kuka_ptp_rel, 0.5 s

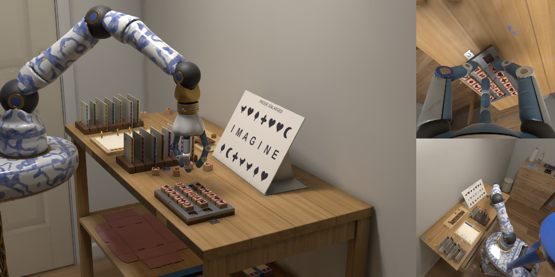R joints 22 44 -38 83 29 61 0, 429 -393 84, 1 -3 -100, 42 -91 3, 35, tips 0 -25 147, 22 12 147, -22 13 147. Torso joints 533. Base. Camera -286 -1830 679, 45 84 -31, 88 -47 0

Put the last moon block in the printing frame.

PTP_REL {A1 2.87, A2 -10.66, A3 13.29, A4 12.43, A5 -10.24, A6 -4.58, A7 -46.44}
